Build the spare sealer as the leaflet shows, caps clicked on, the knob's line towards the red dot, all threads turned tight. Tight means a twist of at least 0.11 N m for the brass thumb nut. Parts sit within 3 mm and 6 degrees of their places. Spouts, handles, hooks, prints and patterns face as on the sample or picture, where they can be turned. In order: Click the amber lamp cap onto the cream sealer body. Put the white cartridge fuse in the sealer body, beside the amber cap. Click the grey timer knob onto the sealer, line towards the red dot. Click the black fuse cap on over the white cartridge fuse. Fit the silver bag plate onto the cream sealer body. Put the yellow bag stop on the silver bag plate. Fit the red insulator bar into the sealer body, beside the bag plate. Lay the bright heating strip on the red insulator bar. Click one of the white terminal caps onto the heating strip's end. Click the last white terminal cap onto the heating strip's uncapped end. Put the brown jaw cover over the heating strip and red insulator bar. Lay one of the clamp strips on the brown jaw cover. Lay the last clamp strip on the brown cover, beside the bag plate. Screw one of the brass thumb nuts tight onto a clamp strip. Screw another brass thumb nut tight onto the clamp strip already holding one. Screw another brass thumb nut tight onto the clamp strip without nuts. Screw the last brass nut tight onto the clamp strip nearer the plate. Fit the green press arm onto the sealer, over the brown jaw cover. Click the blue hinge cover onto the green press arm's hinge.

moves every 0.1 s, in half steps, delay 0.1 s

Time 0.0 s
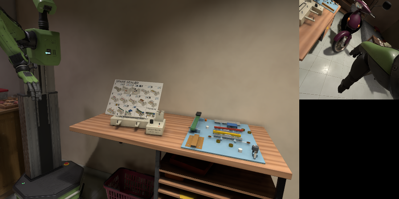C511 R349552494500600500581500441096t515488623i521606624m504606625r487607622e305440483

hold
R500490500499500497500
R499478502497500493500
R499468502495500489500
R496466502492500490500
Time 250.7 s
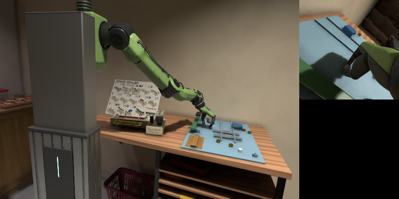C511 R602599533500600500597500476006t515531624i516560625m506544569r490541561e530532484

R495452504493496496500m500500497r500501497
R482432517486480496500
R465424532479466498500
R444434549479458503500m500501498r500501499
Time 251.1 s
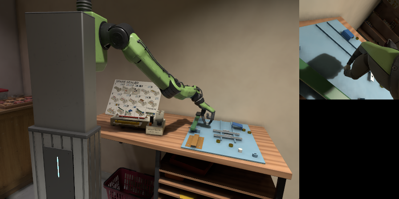C511 R600590534502600495598497482006t515531624i516560625m506544566r490541558e531531481

R426452559483458508500
R412470564492464509500
R408478567502470508500
R407482566508472505500
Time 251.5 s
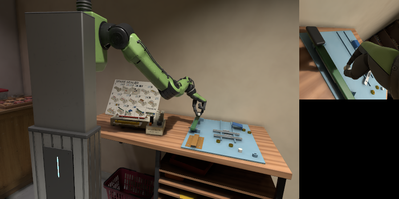C511 R586579544502599484599500511006t515531624i516560625m506545564r490542557e528534482

R408484564511470505500
R410484561515470503500
R418482556515474503500
R434480543513478502500
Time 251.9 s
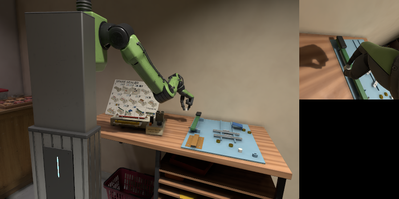C511 R568576557501600492595501531006t515531624i516560625m506545564r490542557e521539483

R450480532509484501500
R472488517504492501500
hold
R499500502502500501500
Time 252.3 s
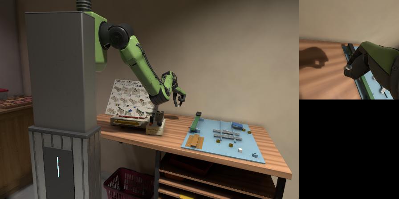C511 R557572564502600499591499542006t515531624i516560625m506545564r490542557e517542484

R499502502
hold
hold
hold
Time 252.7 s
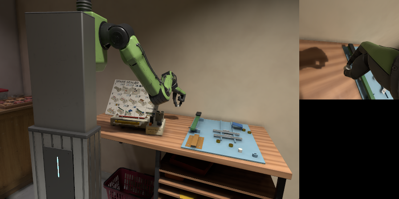C511 R557572565501600499591499542006t515531624i516560625m506545564r490542557e517542484

B496500503
B486500512
B470499525
R496494495 B456499537
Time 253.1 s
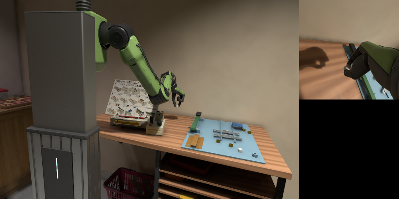C511 R554573565501600499590500544006t515531624i516560625m506545564r490542557e516542483

R496492492501498498500 B445498545
B441497549
R500500500 B441497550
R501502503 B447498543
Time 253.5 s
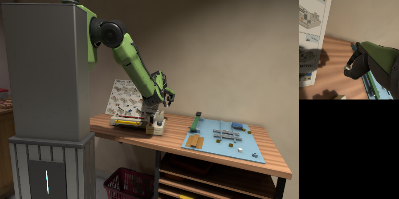C511 R535571558502600500582499557006t515531624i516560625m506545564r490542557e509542473

B456499535
B470499525
R501502503 B486500513
R501504506 B494500509
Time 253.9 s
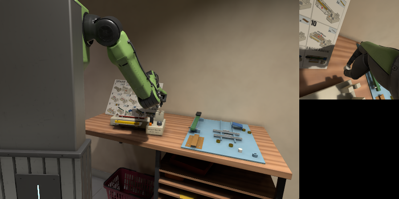C511 R522571551502600500577499564006t515531624i516560625m506545564r490542557e503542464

B490500519
B480499536
R497494493 B471498551
R496492492 B464498561
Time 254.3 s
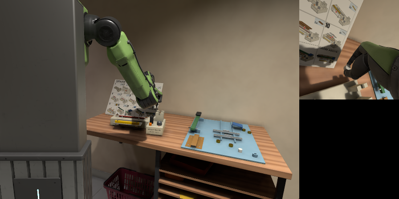C511 R513573554502600499572499569006t515531624i516560625m506545564r490542557e501542464

B459497568
B457497574
B457497575
R498500499 B459497571
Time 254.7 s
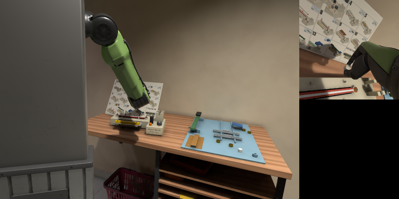C511 R485572552502600500557499582006t515531624i516560625m506545564r490542557e492542463

R498498499500500500500 B463497564
B469498554
R501502503 B476499540
B484499526
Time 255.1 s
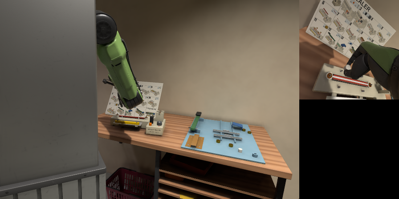C511 R461571547502600500541499591006t515531624i516560625m506545564r490542557e483542460

R502502501 B493499513
R502502501
Rt499506499
R499502502
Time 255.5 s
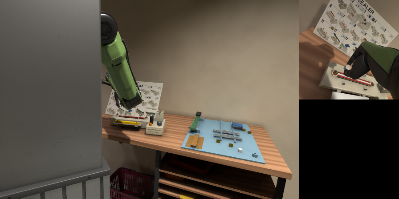C511 R458572545502600501539499592006t515531624i516560625m506545564r490542557e482542458

hold
hold
hold
hold
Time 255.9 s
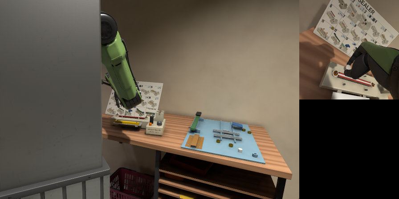C511 R458572545502600501538499592006t514531624i516560625m506545564r490542557e482542459

hold
hold
hold
R488510497500494500500
R479520496500488500500t502506498
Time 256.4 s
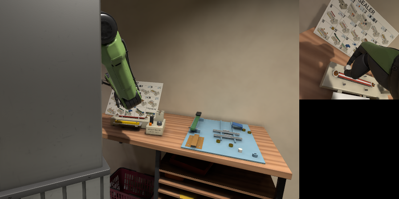C511 R457572545502600501538499592006t514531624i516560625m506545564r490542557e482542459

R482532495500488500500
R491536496499494502500
R497532498499498502500
R498522499
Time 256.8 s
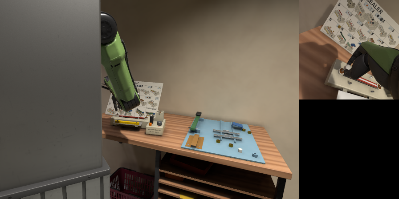C511 R454579545501600500532500595006t515531624i516560625m506545564r490542557e480544456

R498512499
R498506499500500500500
hold
hold
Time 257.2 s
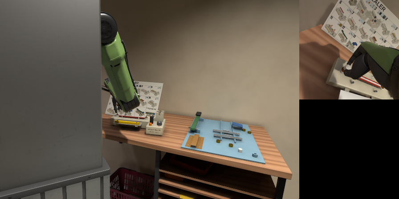C511 R454581544500600500531500595006t515531624i516560625m506545564r490542557e480545455

hold
R500502500
R500506500500500500500
R500510500
R500512500500498500500
R500512500
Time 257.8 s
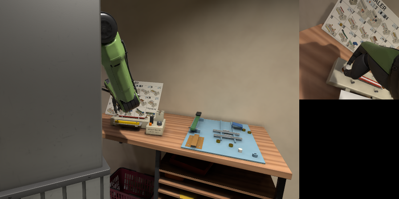C511 R454582545500600500531500595006t515531624i516560625m506545564r490542557e480545455

R500508500
hold
hold
Rt500504499i501496499
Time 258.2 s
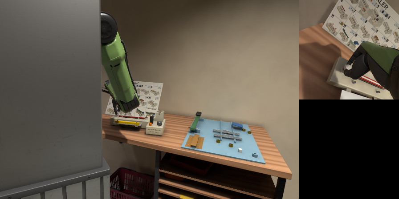C511 R454584545500600500531500595006t516531624i516560625m506545564r490542557e479545455

Rt500501500i500498500
Rt500499500i500501500
Rt500498500i500502500
hold
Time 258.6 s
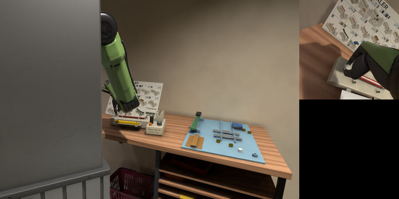C511 R454584545500600500531500595007t515531624i516561626m506545564r490542557e479545455

hold
Ri499502500m500500502r500499501
Ri499502500m500499505r500499505
R500498500m500500504r500498506
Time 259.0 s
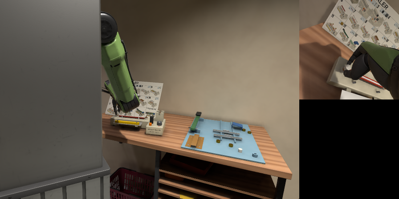C511 R454584545500600500531500595010t515529624i515563625m506545565r490542558e479545455

R498486499t500500501i500501500m500499506r500499506
R498474499500502500500m500499505r500499504
R500478500
Rm500500502
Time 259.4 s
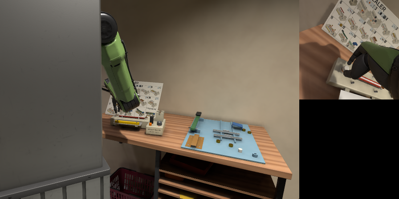C511 R454580545501600500531500595010t515529625i515565626m507543572r490540565e480545455

R500500500500500500500r500500501
Rm500500501
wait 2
Rt500506500i501495500
hold
Rt499506500i500494500
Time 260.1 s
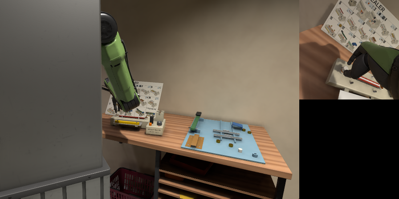C511 R454580545501600500532500595008t515530625i515564626m507543574r490540566e480545456

Rt500501500i500498500
R498498499t501513496i502487496m500500499r500500499
Rt500502500i500497500m500500501r500501500
Rt501511496i502489496m500500499r500500499
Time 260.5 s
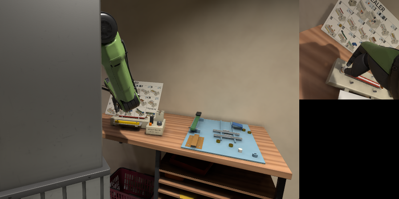C511 R454580545501600500532500595000t515537624i516556625m507543574r490540566e480545456

R500500500t501512495i502488495m500500497r500500497
Rt499497501i499503501m499500500r500500501
Rt500496502
Rm500500502r500500502
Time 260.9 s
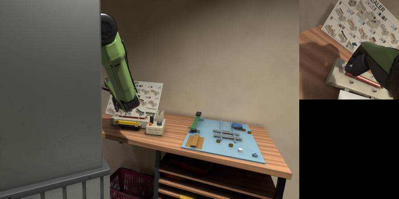C511 R454580544501600500532500595000t515540624i516554625m506543573r490540565e480545456

Rt500499500
R500502500
R501508498
R501514496500498500500
R501518496
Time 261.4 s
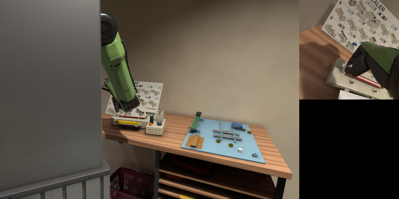C511 R454580545500600500531500595000t515538624i516556625m506543574r490540566e480545455

R502522494
R503528492t500499501
R504532491496498499500t500498501
R505538489
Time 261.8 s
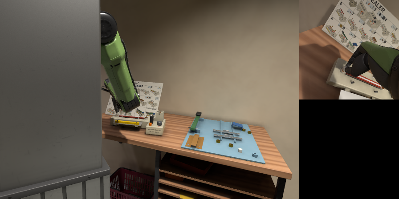C511 R454581544500600502530498595000t515539624i516557626m506543574r490540566e480545455

R505542489i500499500
hold
Rt501496502
Rt501495502i501497500
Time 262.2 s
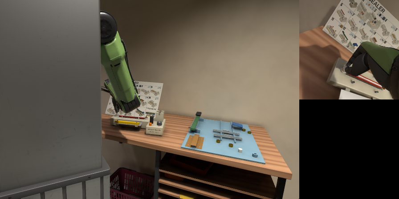C511 R454581544500600503529497596000t515540624i516558626m506543574r490540566e481545454

hold
R505536496t501484501i499506499
R504528501t501479501i499510499
R504518505493504500500t501478500i499512499
R502502508496504499500t500490500i499513501
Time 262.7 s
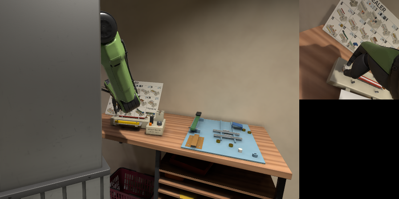C511 R454582544500600501530499595012t516526625i516562624m506543574r490540566e480545455

R498482511t499502499i499505500
Rt500507500i500499501
Rt500506500i500497501
Rt500503500i500497500
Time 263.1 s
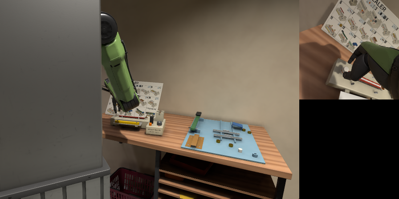C511 R454581545501600500531500595017t515525624i515570625m506543574r490540566e479545456

hold
hold
Ri500499500
hold
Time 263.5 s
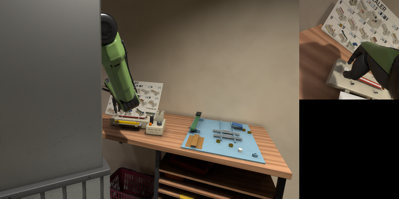C511 R454581545501600500531500595014t515527624i515567625m506543574r490540566e479544456

hold
R499510497t500505500i500495500
R499518494500498500500
R499516494i500495500
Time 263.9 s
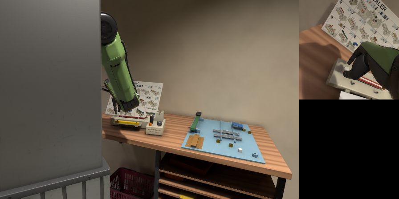C511 R454582545500600500531500595010t515529624i515565625m506543574r490540566e479545456

Rt500499500i501495500
R500502500i501495500
R500502500500500500500t500502499i500498499
Rt500505499i500497499m500500499r500500498
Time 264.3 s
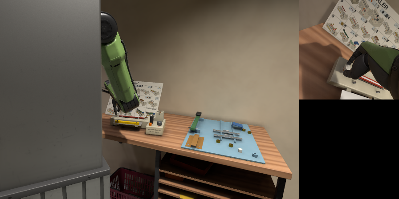C511 R454584545500600500530500595008t515529624i516560626m506543574r490540566e479545455

Ri500497499m500500497r500500497
R500496500
R500496500m500500497r500501498
R500494500r500501498
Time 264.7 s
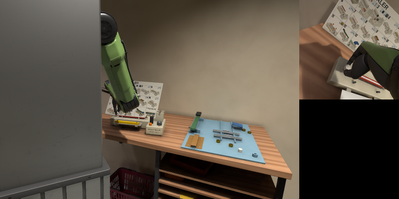C511 R454583545500600500530500595006t515531624i515561626m506543571r490540563e479545455

R500494500i501496499
R500494500
hold
hold
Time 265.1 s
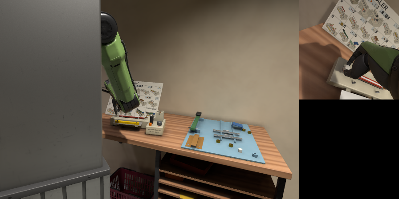C511 R454583545501600500530500595006t515531624i516560626m507543570r490541562e479545455

hold
Rt500502500i500498500
Rt500501500i500501500
Rt500499500i500502500
Rt500497500i500503500
Rt500496500i499504500
Ri499504500m500500501
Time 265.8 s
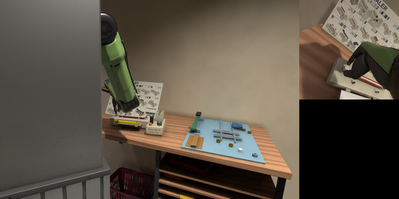C511 R454582545500600500530500595010t515528625i516563626m507543570r490541562e479545455

Rt500499500m500500502r500499502
Rt500501500m500500502r500499503
Rm500500502r500499504
Rm500500502
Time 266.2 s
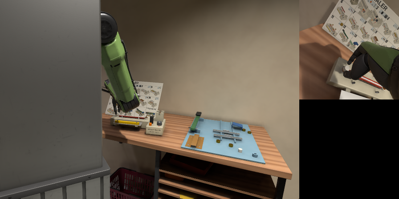C511 R454583545500600500530500595013t515527625i515566626m507543572r490540564e479545455

hold
hold
R502480501501502498500t500497500i500503500m500500501
R510460507502504497500
R535454523502512494500
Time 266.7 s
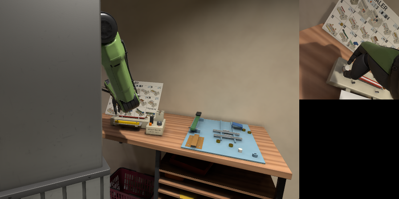C511 R454581545501600500531500595013t515527625i515567626m507543574r490540566e480545455

R560464540500520493500
R580476553500524493500
R587486557501526496500
R588488555502526497500
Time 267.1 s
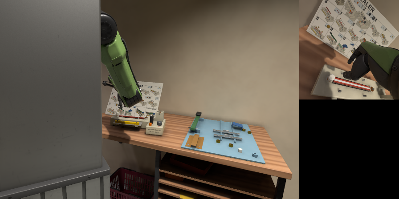C511 R465574552505600500542498591017t515524625i515569626m507543574r490540566e483539462

R590486552502524497500
R586486547502522497500
R579488540503520499500
R565490533503516499500
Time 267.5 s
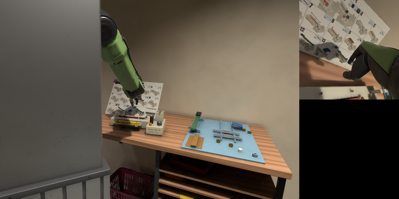C511 R483572563507600500557496582017t515524625i515569626m507543574r490540566e485531471

R550490523502512501500
R527494510
hold
R501498498
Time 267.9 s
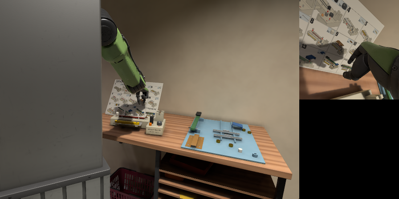C511 R493570568506600500564496577017t515524625i515569626m507543574r490540566e486526475

R501498498500500500500
hold
B500500498
B500500494
B500500489
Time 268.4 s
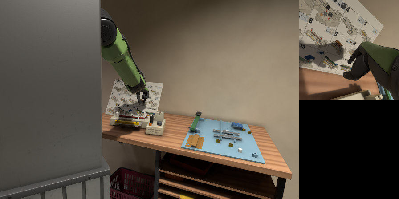C511 R494570568507600500564496576017t515524625i515569626m507543574r490540566e486526475

B501500486
B501500485
B500500485
B500500485
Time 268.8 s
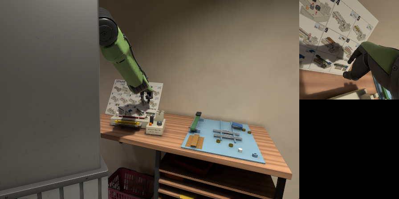C511 R502570565507600500567496574017t515524625i515569626m507543574r490540566e489526473

B500500486
B500500489
B499500494
hold
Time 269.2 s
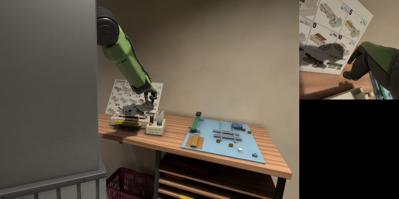C511 R508570563506600499570496571017t515524625i515569626m507543574r490540566e493526471

hold
hold
hold
hold
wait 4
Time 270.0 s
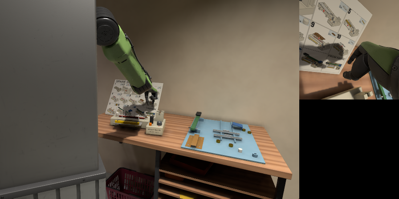C511 R508570562507600499570496571017t515524625i515569626m507543574r490540566e493526470

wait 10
R500482500500500500500
R498466499499502497500
R500456500
R498460499500504500500
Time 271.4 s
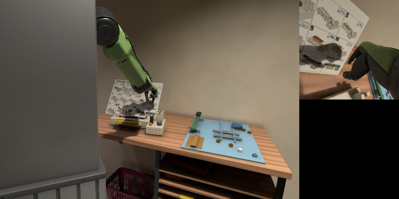C511 R508566562507600499570495571017t515524625i515569626m507543574r490540566e494525471

R500474500
hold
R500500500
hold
B501500499
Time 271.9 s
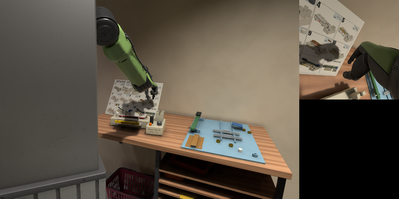C511 R508561562507600499572495570017t515524625i515569626m507543574r490540566e494524472

B508500492
B521500478
R502502501 B536499464
B549498454
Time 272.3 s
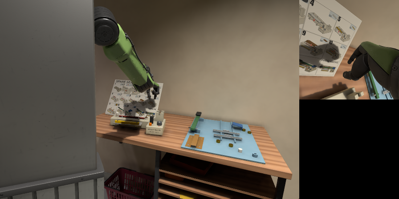C511 R513561562507600499574495567017t515524625i515569626m507543574r490540566e496524473

R500506507 B558498445
R501502503500500500500 B562497440
B561497438
B556497442
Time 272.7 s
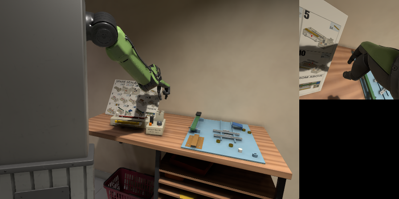C511 R534561569507600498584495555017t515524625i515569626m507543574r490540566e503524482

B547498452
B534499464
R498498499 B518500480
R498496496 B506500491
